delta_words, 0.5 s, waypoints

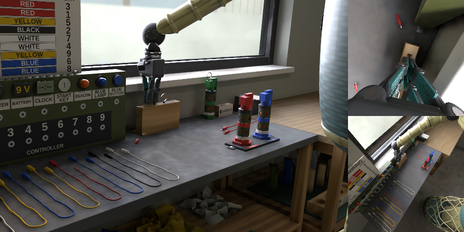R -72 292 1402, 0 100 0, -73 0 69, 2. Base. Camera 423, 1 24 97, 100 -5 0

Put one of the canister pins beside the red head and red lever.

R up 33 tipaway 0 close 2 B500500500
